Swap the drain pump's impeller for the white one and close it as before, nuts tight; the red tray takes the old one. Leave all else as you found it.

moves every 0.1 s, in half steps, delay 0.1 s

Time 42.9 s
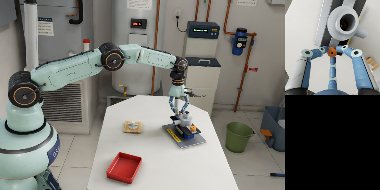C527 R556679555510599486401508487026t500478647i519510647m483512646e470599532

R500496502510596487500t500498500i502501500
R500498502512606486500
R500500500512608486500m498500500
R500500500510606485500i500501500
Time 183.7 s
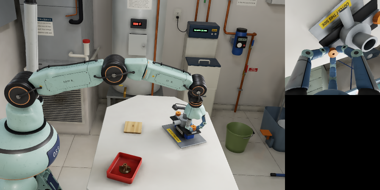C527 R570680521511597522579478557021t500482646i518509647m484510646e478603504

R504500503513602524500
R504502503513602522500
R504502501513602522500m512493494
R504502501515604524500
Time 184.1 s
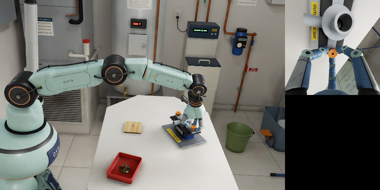C527 R570680522511597522599490493022t500481647i517509647m484508645e478603504

R504502501515604524500
R502502500513602524500
R502502500513602524500
R502502502513604524500t500512495i485497493m511494496
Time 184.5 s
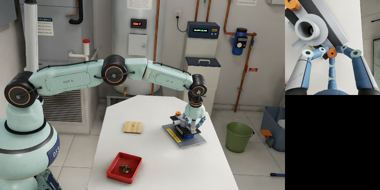C527 R570680522511597522558512419022t500480647i516508646m483508645e478603504

R502502502513602524500
R502502502513602524500
R502502500515602524500
R500502500515600524500i487497494m513493494
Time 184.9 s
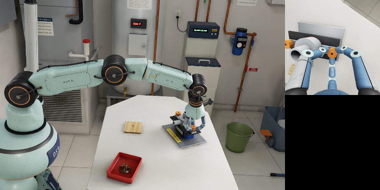C527 R570680522511597522492523403021t500481647i515509645m482509645e478603504

R500504502513602524500
R500504502513602524500
R500502502513602524500
R500502502513600524500
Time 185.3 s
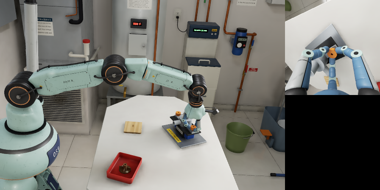C527 R570680521511597523424523440021t500481647i514509644m482510646e478603503

R501502504510566518500t500510495i489498497m515491493
R501502504505526507500
hold
hold
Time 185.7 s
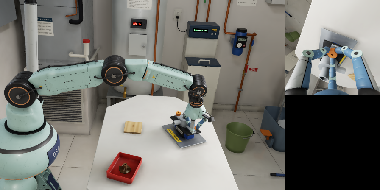C527 R570680521511597523402515485021t500483646i514509644m482511647e478603503

R499500506500494500500t500508496i490497497m513491493
R499496506498488498500t500503499i496499499m506496498
R499494506499476494500t500499500i501500500m499501500
R499492506497458490500t500498500i502501500m498502500
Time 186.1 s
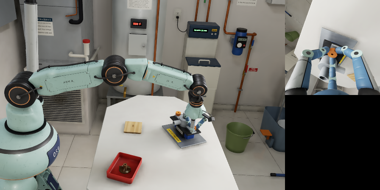C527 R570680521511597522403515482022t500482647i515510645m482510647e478603504

R499494504492428483500t500496500i503502500m496503500
R500498502489404476500
R500498500490396474500t500498500
R500498500490394474500
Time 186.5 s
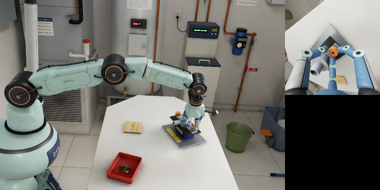C527 R570679522511597522426523437031t500478647i519513645m478513648e477602504

R500500500488392474500t500499499i500499499
R500500500488392474500i500499500m501499499
R500500500488392474500t500498500i501500501
R500500498488392474500i502500501
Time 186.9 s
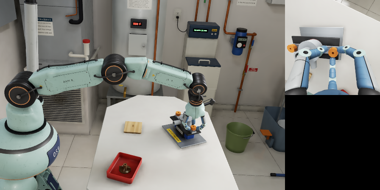C527 R570679522511597523500523403032t500477646i519512645m478513647e477602504

R500500500488394474500i502500502
R500500500488394474500i501500501
R500500500488394474500
R500500500488392474500
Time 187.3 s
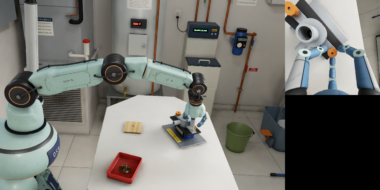C527 R570679522511597523574507433033t500476646i521512647m479512647e477602504

R500500500488392474500
R500500500488392474500
R500500500488394474500
R500500500488394474500
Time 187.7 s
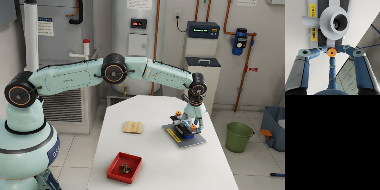C527 R570679522511597523599486509033t500476646i521512647m479512647e477602504

R500500500487394476500
R500500500487394476500
R500500500488392474500
R500500500488392474500
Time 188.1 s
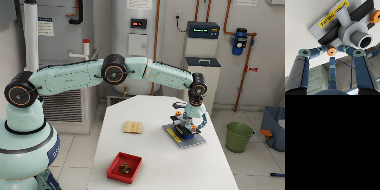C527 R570679522511597523549475584033t500476646i521512647m479512647e477602504

R500500500488394474500
R500502500488392474500
R500502500488394474500
R500502500488394474500
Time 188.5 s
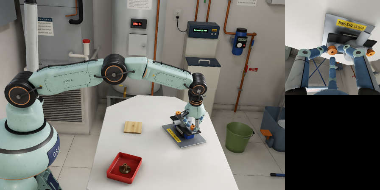C527 R570679522511597523478480595033t500476646i521512647m479512647e477603504

R500502500488394474500
R500504500489400476500
R500502500494436485500
R500500500497478493500
